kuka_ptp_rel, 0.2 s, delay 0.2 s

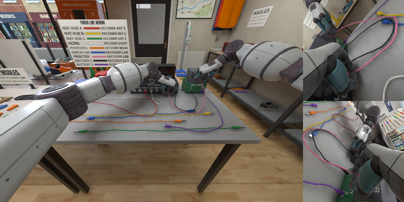R joints 130 45 -85 57 123 -74 -84, 946 -351 112, 31 2 -95, 3 100 3, 0, tips 24 45 133, 27 68 136, 8 54 93. L joints 121 16 -82 63 105 -50 -54, 946 -134 23, 30 -14 -94, -3 99 -15, 0, tips 24 -45 134, 27 -67 136, 9 -55 93. Torso joints 279. Base. Head 0 33. Camera 267 0 398, 84 0 -55, 0 -100 0

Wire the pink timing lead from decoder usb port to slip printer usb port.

R: PTP_REL {A1 -0.07, A2 -0.77, A3 0.13, A4 -1.28, A5 -0.03, A6 -0.32, A7 -0.42}
R: GRIP(0.5)
R: SET_thumb({thumb_x 0.1, thumb_y 3.3, thumb_z -1.6})
R: SET_index({index_x 1.1, index_y -3.5, index_z -2.3})
R: SET_middle({middle_x 0.1, middle_y 0.0, middle_z -1.9})
L: PTP_REL {A1 -0.12, A2 -0.46, A3 0.31, A4 -1.11, A5 0.24, A6 -0.36, A7 -0.77}
L: GRIP(0.5)
L: SET_thumb({thumb_x 1.8, thumb_y -11.9, thumb_z -5.5})
L: SET_index({index_x 2.1, index_y 10.6, index_z -6.5})
L: SET_middle({middle_x 0.0, middle_y 0.0, middle_z -1.5})
